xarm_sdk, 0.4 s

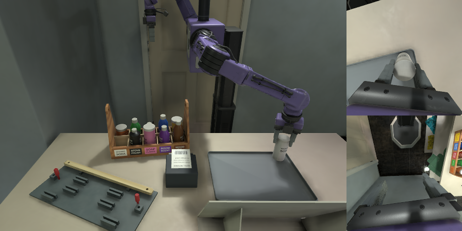R 345 -48 421, 0 0 -100, -13 99 0, 94. L -249 548 99, -6 -13 -99, -90 44 0, 50. Base. Camera 206 1292 640, 1 -87 -49, -100 -1 -1
right.set_servo_cartesian([344.9, -47.7, 421.0, 179.9, 0.2, -172.3])
right.set_gripper_position(850)
left.set_servo_cartesian([-248.7, 548.3, 99.1, -180.0, -8.5, -115.8])
left.set_gripper_position(449)
base.move(0.0, 0.0, 0.0)

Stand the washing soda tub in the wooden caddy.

right.set_servo_cartesian([345.2, -47.9, 421.0, 179.9, 0.2, -172.3])
left.set_servo_cartesian([-192.9, 562.4, 150.3, -180.1, -8.5, -105.9])
left.set_gripper_position(360)
